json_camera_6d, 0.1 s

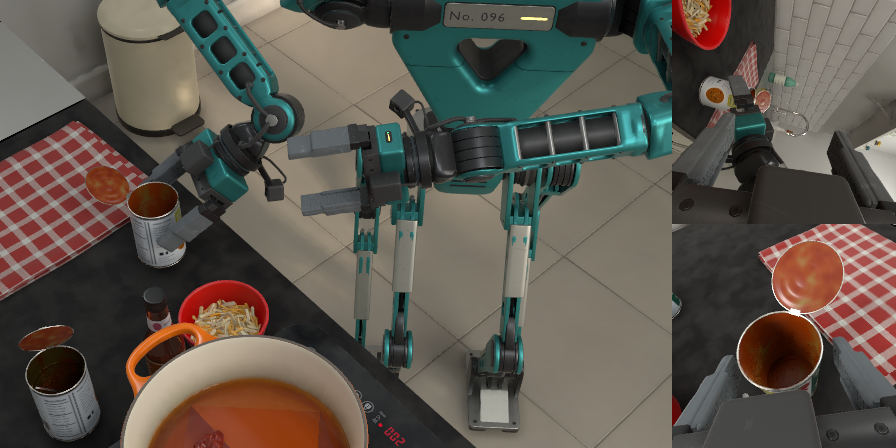R -236 -14 1321, -77 59 22, -35 -70 62, 94. L -38 -57 1198, -99 14 5, -13 -62 -77, 94. Camera 1951, 1 -67 -74
{"right": {"position": [-0.236, -0.014, 1.321], "rotation": [-0.526, -0.403, -0.749, -0.354, -0.697, 0.624], "gripper": 0.094}, "left": {"position": [-0.038, -0.057, 1.198], "rotation": [0.075, 0.768, -0.636, -0.129, -0.625, -0.770], "gripper": 0.094}}

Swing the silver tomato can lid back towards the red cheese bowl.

{"right": {"position": [-0.208, -0.037, 1.311], "rotation": [-0.526, -0.401, -0.750, -0.355, -0.697, 0.623], "gripper": 0.094}, "left": {"position": [-0.038, -0.057, 1.198], "rotation": [0.076, 0.768, -0.636, -0.129, -0.625, -0.770], "gripper": 0.094}}
